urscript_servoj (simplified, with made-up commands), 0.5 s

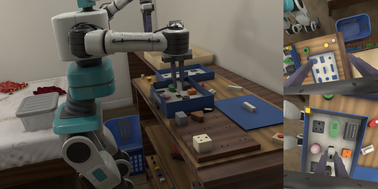R joints 85 18 -88 98 -94 92 -15, 424 -32 100, 0 -1 -100, 100 8 -1, 21. L joints 112 75 -82 108 105 -115 36, 369 391 290, 0 0 -100, 0 100 0, 128. Torso joints 352. Base. Camera 132 -1187 510, 10 93 -35, 99 -14 -10
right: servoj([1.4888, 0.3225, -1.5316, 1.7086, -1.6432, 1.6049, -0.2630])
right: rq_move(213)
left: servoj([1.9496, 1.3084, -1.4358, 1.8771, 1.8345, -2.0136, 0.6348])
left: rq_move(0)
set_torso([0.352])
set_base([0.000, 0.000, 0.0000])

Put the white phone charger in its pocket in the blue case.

right: servoj([1.4695, 0.3305, -1.5431, 1.7125, -1.6666, 1.5801, -0.2679])
right: rq_move(254)
set_base([0.000, 0.000, -0.0003])
